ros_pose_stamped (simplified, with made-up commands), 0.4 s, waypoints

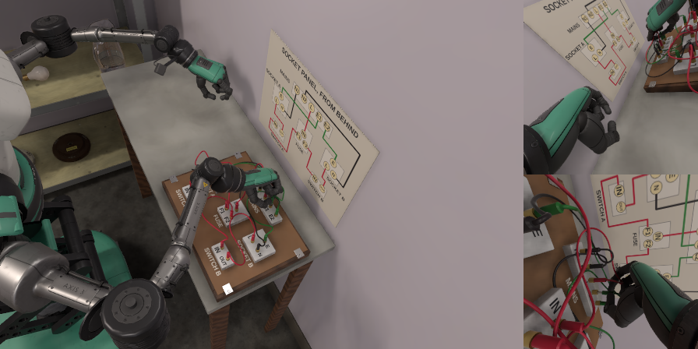R 650 -272 83, 33 -56 -76, 93 34 15, 0, tips 17 37 106, 21 54 108, 7 45 63, -10 43 56, -22 41 51. L 667 96 108, 21 -21 -95, -67 68 -30, 5, tips 17 -32 106, 18 -62 107, 6 -44 74, -10 -40 66, -21 -39 59. Base. Camera 312 -644 900, 35 46 -82, 87 -48 10
right_pose: {position: {x: 0.6502, y: -0.2718, z: 0.0830}, orientation: {x: 0.556, y: 0.754, z: -0.136, w: 0.322}}
right_gripper: {position: 0.0000}
right_thumb: {thumb_x: 0.0169, thumb_y: 0.0369, thumb_z: 0.1061}
right_index: {index_x: 0.0207, index_y: 0.0542, index_z: 0.1082}
right_middle: {middle_x: 0.0065, middle_y: 0.0454, middle_z: 0.0631}
right_ring: {ring_x: -0.0098, ring_y: 0.0426, ring_z: 0.0558}
right_little: {little_x: -0.0220, little_y: 0.0415, little_z: 0.0511}
left_pose: {position: {x: 0.6667, y: 0.0965, z: 0.1080}, orientation: {x: -0.372, y: 0.916, z: -0.139, w: 0.059}}
left_gripper: {position: 0.0055}
left_thumb: {thumb_x: 0.0174, thumb_y: -0.0324, thumb_z: 0.1062}
left_index: {index_x: 0.0181, index_y: -0.0618, index_z: 0.1075}
left_middle: {middle_x: 0.0063, middle_y: -0.0438, middle_z: 0.0740}
left_ring: {ring_x: -0.0097, ring_y: -0.0405, ring_z: 0.0662}
left_little: {little_x: -0.0209, little_y: -0.0394, little_z: 0.0595}
base: {forward: 0.0000, left: 0.0000, turn_left: 0.000}

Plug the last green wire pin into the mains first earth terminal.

right_pose: {position: {x: 0.6493, y: -0.2724, z: 0.0680}, orientation: {x: 0.556, y: 0.754, z: -0.138, w: 0.321}}
right_thumb: {thumb_x: 0.0189, thumb_y: 0.0481, thumb_z: 0.1000}
right_index: {index_x: 0.0208, index_y: 0.0431, index_z: 0.1009}
right_middle: {middle_x: 0.0065, middle_y: 0.0454, middle_z: 0.0633}
right_ring: {ring_x: -0.0099, ring_y: 0.0428, ring_z: 0.0555}
right_little: {little_x: -0.0213, little_y: 0.0406, little_z: 0.0518}
left_pose: {position: {x: 0.6669, y: 0.0964, z: 0.1076}, orientation: {x: -0.372, y: 0.916, z: -0.139, w: 0.059}}
left_gripper: {position: 0.0061}
left_thumb: {thumb_x: 0.0174, thumb_y: -0.0323, thumb_z: 0.1062}
left_index: {index_x: 0.0178, index_y: -0.0617, index_z: 0.1072}
left_middle: {middle_x: 0.0062, middle_y: -0.0436, middle_z: 0.0747}
left_ring: {ring_x: -0.0097, ring_y: -0.0407, ring_z: 0.0662}
left_little: {little_x: -0.0206, little_y: -0.0394, little_z: 0.0595}
base: {forward: 0.0000, left: -0.0001, turn_left: 0.000}
